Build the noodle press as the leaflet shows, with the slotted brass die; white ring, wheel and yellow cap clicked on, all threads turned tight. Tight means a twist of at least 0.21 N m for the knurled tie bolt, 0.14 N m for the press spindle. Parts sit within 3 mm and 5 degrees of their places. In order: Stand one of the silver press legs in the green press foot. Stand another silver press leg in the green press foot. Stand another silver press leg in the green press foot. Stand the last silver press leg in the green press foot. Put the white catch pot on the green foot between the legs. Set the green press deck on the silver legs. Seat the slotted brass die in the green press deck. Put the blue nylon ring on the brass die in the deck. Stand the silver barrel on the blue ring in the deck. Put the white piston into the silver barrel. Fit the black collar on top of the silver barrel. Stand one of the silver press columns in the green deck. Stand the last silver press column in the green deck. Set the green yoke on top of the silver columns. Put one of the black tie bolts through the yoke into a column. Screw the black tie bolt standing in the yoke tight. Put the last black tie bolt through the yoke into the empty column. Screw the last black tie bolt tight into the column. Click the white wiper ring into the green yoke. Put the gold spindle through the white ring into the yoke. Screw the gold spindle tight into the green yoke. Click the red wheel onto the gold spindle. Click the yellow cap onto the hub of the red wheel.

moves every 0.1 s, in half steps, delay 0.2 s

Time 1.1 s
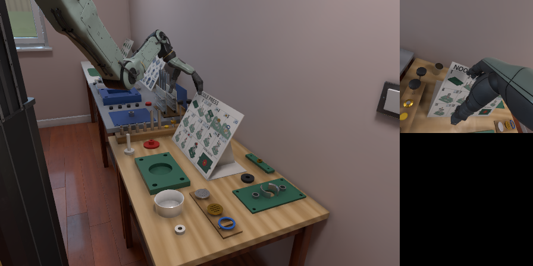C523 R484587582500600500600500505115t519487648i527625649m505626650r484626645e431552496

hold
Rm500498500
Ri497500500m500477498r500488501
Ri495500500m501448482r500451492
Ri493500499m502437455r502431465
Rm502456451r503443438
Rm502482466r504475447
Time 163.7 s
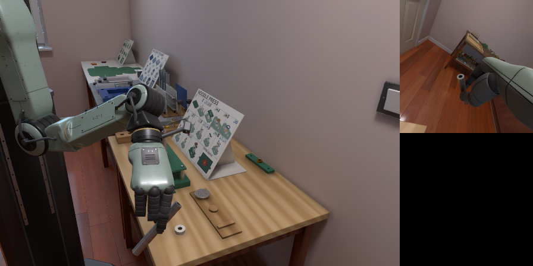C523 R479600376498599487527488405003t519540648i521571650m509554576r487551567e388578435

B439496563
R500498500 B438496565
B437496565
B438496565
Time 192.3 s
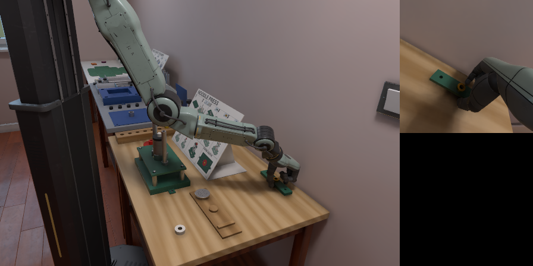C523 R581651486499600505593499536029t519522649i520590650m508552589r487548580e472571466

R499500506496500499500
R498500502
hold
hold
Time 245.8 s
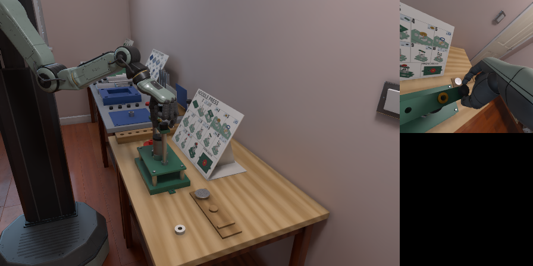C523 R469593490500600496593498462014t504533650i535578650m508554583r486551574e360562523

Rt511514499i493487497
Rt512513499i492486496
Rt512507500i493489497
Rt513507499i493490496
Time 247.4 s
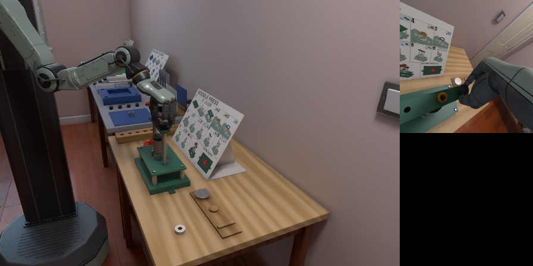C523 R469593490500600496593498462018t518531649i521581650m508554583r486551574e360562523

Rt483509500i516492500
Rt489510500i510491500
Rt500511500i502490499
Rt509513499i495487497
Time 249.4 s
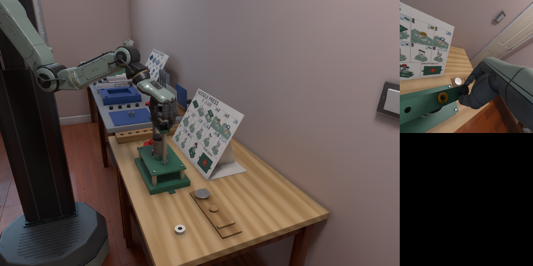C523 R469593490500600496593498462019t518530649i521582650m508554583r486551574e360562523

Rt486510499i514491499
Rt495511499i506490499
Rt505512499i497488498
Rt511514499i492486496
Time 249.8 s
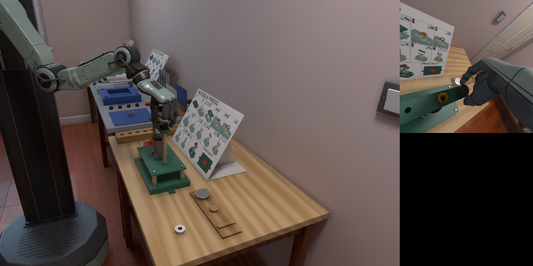C523 R469593490500600496593498462008t499537649i539574650m508554583r486551574e360562523

Rt513508500i492489497
hold
Rt513507499i493490496
Rt513508498i493489495
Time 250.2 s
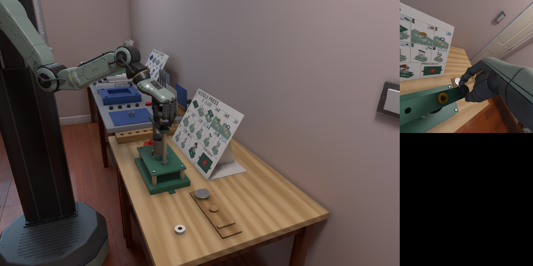C523 R469593490500600496593498462002t503542649i536571651m508554583r486551574e360562523

Rt514509497i493489495
Rt514511497i493488495
Rt514512496i493488495
Rt513514496i494487495
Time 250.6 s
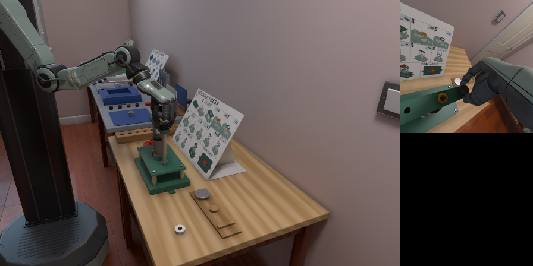C523 R469593489500600496593498462009t508537649i531575651m508554583r486551574e360562523

Rt512515496i496486496
Rt504499500i496501500
Rt502497500i498503500
Rt501495500i500505500
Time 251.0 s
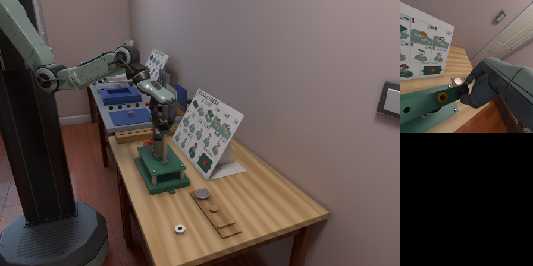C523 R469593489500600496593498462013t517534649i521578650m508554583r486551574e360562523

Rt498497500i503503500
R500500500t491500500i510500500
Rt484505500i515495500
Rt483509500i515491500
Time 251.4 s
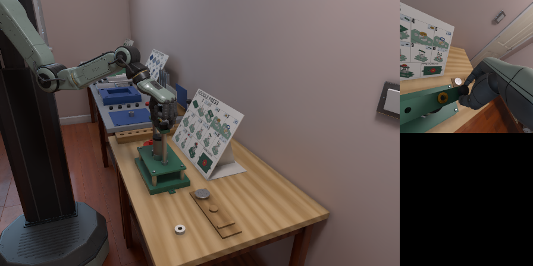C523 R469593490500600496593498462020t516530649i523582650m508554583r486551574e360562523

Rt491510499i509491499
Rt502512499i500489498
Rt510514500i494487497
Rt512513499i492486496
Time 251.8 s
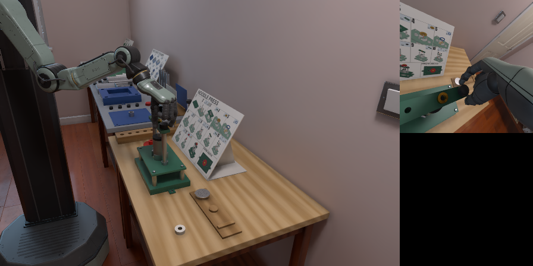C523 R469593490500600496593498462005t499539649i540573650m508554583r486551574e360562523

Rt512508500i493489497
Rt513507499i493490496
Rt513507499i492490496
Rt514509498i492489495
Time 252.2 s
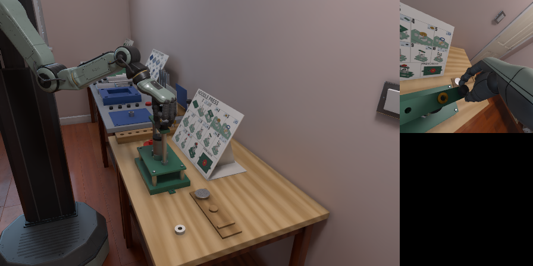C523 R469593490500600496593498462002t503542649i537571651m508554583r486551574e360562523

Rt514510497i492489495
Rt515511496i493488495
Rt514513496i494487495
Rt512514496i495486496
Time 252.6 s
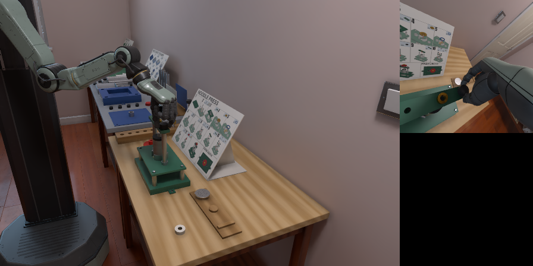C523 R469593489500600496593498462010t510536649i528576651m508554583r486551574e360562523

Rt510515496
Rt502498500i498502500
Rt500495500i500505500
Rt499495500i502505500
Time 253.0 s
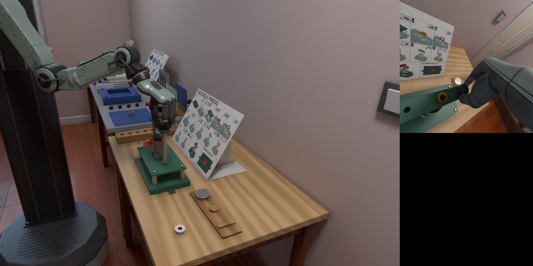C523 R469593489500600496593498462013t518534649i520578650m508554583r486551574e360562523

Rt493498500i507502500
Rt486503500i513497500
Rt483509500i516492500
Rt488511499i512490499
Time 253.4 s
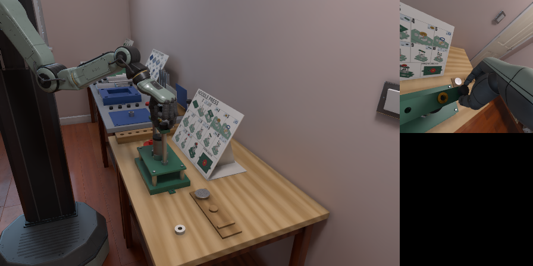C523 R469593490500600496593498462020t513529649i526582651m508554583r486551574e360562523

Rt497511499i503490499
Rt507512499i495488497
Rt512513499i492486496
Rt513508500i493489497
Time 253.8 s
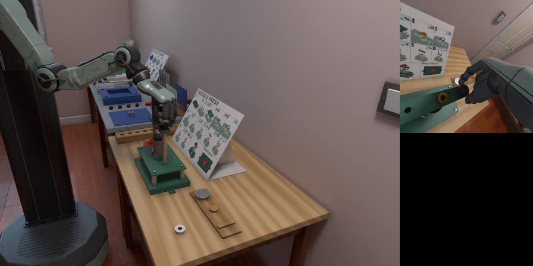C523 R469593490500600496593498462002t500542649i539571650m508554583r486551574e360562523

hold
Rt513507499i493489496
Rt513508498i492489495
Rt514509497i492489495
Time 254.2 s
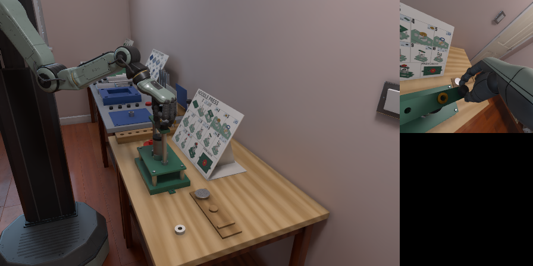C523 R469593490500600496593498462003t504541649i536572651m508554583r486551574e360562523

Rt514511497i492488495
Rt514513496i493487495
Rt513514496i495487495
Ri497486495
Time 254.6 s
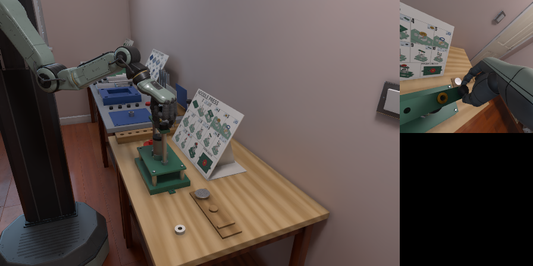C523 R469593489500600496593498462011t511536649i527576651m508554583r486551574e360562523

Rt503499500i497501500
Rt502496499i499504500
Rt501495499i500505500
Rt497497500i505503500
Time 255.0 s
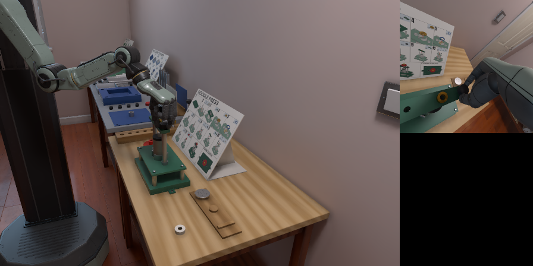C523 R469593489500600496593498462014t517533649i520579650m508554583r486551574e360562523

Rt489501500i511499500
Rt483507500i515494500
Rt484510500i514491500
Rt493510500i507491499
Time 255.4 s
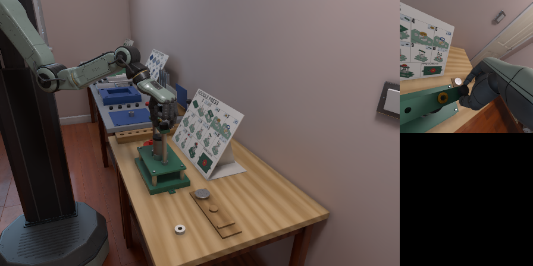C523 R469593490500600496593498462018t510530649i529581650m508554583r486551574e360562523

Rt504512500i499489498
Rt511514499i493486496
Rt511513499i492486496
Rt512507500i493489497
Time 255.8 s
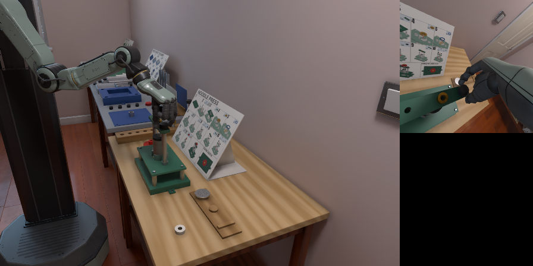C523 R469593490500600496593498462001t502543649i538571650m508554583r486551574e360562523

Rt513507499i493489496
Rt514507499i493490496
Rt514509497i492489495
Rt514510497i492489495
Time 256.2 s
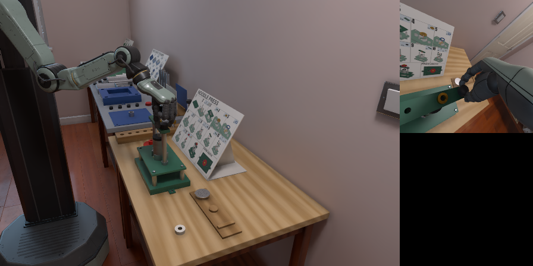C523 R469593490500600496593498462004t505540649i535572651m508554583r486551574e360562523

Rt514512496i492488495
Rt513513496
Rt512515496i496486496
hold
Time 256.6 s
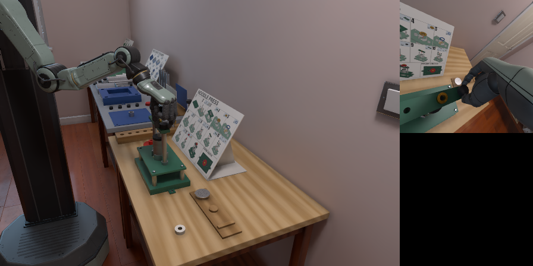C523 R469594489500600496593498462011t513535649i525577650m508554583r486551574e360562523

Rt502497500i498503500
Rt501495500i500505500
Rt498496500i502505500
Rt492499500i508501500
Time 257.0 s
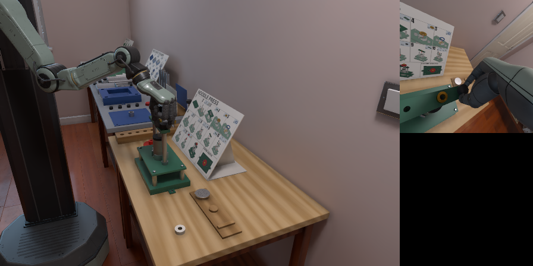C523 R469593489500600496593498462015t518532649i521579650m508554583r486551574e360562523

Rt485504500i514496500
Rt483509499i515491499
Rt489510499i510491499
Rt499511499i502490499
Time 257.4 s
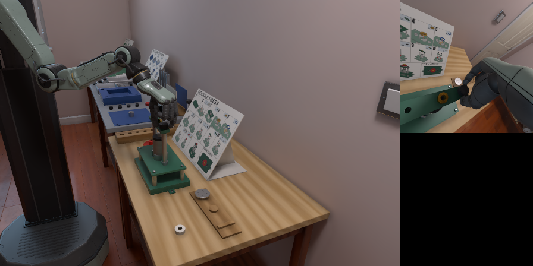C523 R469593490500600496593498462018t510531649i530581651m508554583r486551574e360562523

Rt508513500i495488498
Rt512514499i492485496
Rt513507500i493489497
hold
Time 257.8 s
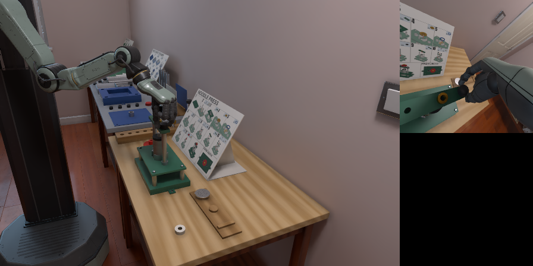C523 R469593490500600496593498462000t502543649i538570650m508554583r486551574e360562523

Rt513507499i493489496
Rt513508498i492489495
Rt514509497i491489495
Rt515511497i492489495
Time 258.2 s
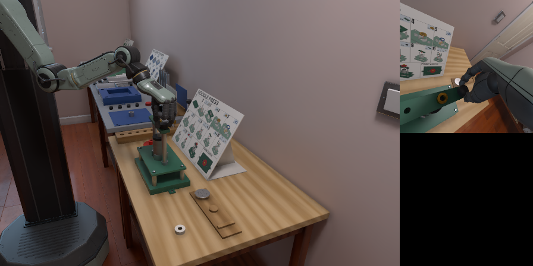C523 R469593489500600496593498462005t505540649i535573651m508554583r486551574e360562523

Rt514513496i493487495
Rt512514495i495486495
Rt511515496
Rt503498500i498501500
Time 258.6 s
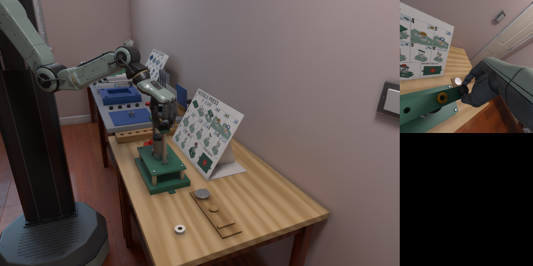C523 R469593489500600496593498462012t514535649i524577651m508554583r486551574e360562523

Rt501496500i499505500
Rt500495500i501505500
Rt495498500i505503500
Rt488502500i512498500
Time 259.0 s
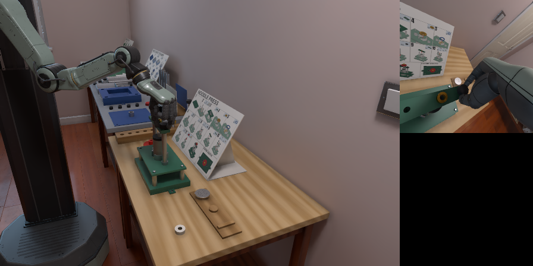C523 R469593489500600496593498462017t518531649i520580650m508554583r486551574e360562523

Rt483507500i516493500
Rt486510500i514491500
Rt495510499i505491499
Rt505513499i496488498
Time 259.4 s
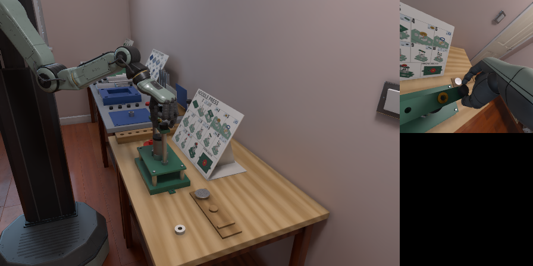C523 R469593490500600496593498462013t503533649i536578651m508554583r486551574e360562523

Rt511514499i492486496
Rt513508500
Ri494489496
hold
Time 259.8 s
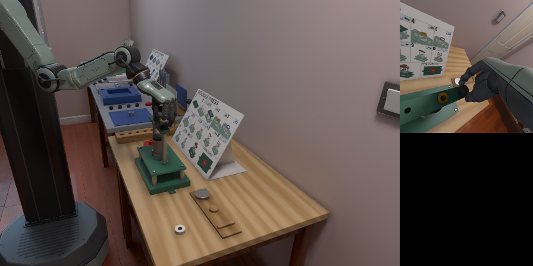C523 R469593490500600496593498462001t502543649i537571650m508554583r486551574e360562523

hold
Rt511509499i495489496
Rt511509499
Ri494489496
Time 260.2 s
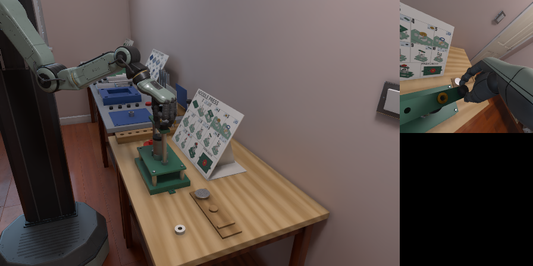C523 R469593490500600496593498462003t504541649i536572651m508554583r486551574e360562523

hold
hold
Rt507513497i496486495
Rt503508498i499491497
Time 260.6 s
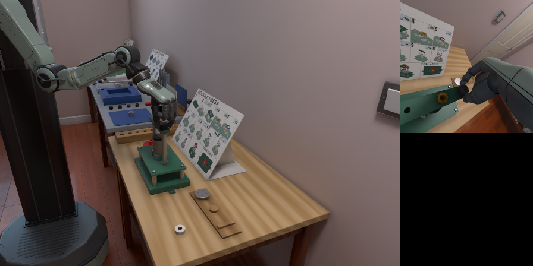C523 R469593489500600496593498462006t506539650i533574651m508554583r486551574e360562523

Rt497500499i502499499
Rt495496500i503502500
Rt499494500i500504500
Rt506493500i494506500
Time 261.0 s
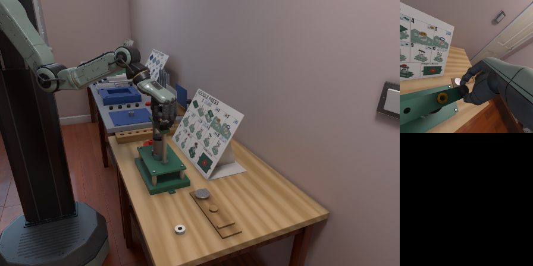C523 R469594489500600496593498462006t504539649i535574650m508554583r486551574e360562523

Rt512493500i488506500
Rt513495500i487505500
Rt498501500i502499500
Rt501500500i501500500m500499504r501498503
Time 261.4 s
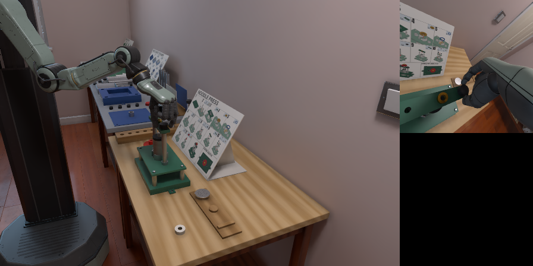C523 R469593490500600496593498462018t512531649i527581651m508554583r486551574e360562523

Rt505499500i496501500m499499505r501498505
Ri492502499m499499505
Rm500499503
hold
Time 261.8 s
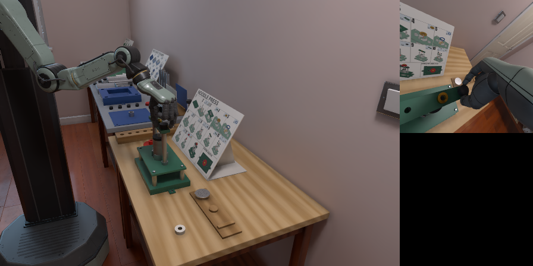C523 R469593490500600496593498462019t517530649i523582651m508553588r487549578e360562523

R500500500502500500500
R500500500504500499500
R500498500506500499500
R502496500506500501500
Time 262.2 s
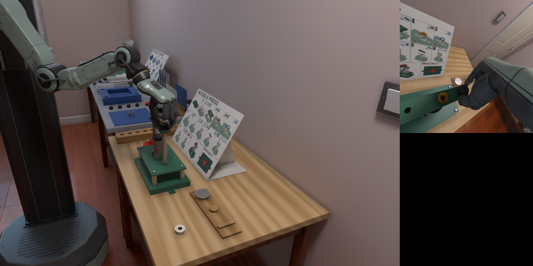C523 R469593490500600497593498462019t519529649i520583650m508552590r487549579e360562522

hold
R500500500502500500500
hold
hold
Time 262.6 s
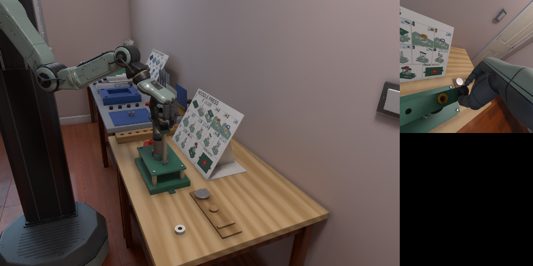C523 R469593490500600500593500462019t519529649i520583650m508552590r487549579e361562522

R500498500t501503499
Rt500507499i500496500
Rt500506500
Rt500499500i500496500
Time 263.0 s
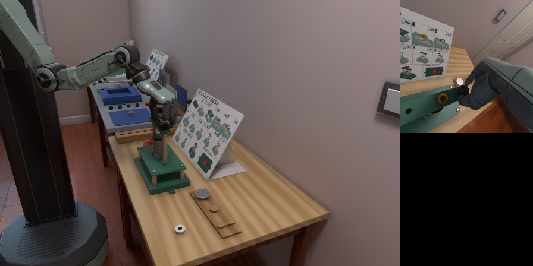C523 R469593490500600500593500462017t519531649i520582650m508552590r487549579e361562521

Ri500496500
Rt500502499i499500500
Rt501508499i501496499m500500499r500500499
Rt501513497i501491497m500499496r500500496
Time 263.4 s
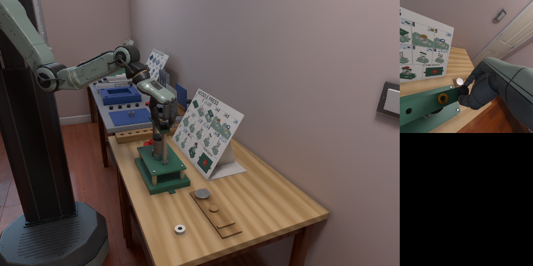C523 R469593490500600500593500462016t519531649i520579650m508552590r487549579e361562521

Rt501516496i502487496
Ri502488497m500500496r500500497
Rt501514497m500500496r500500497
Rm500500496r500500497
Rm500500496r500500497
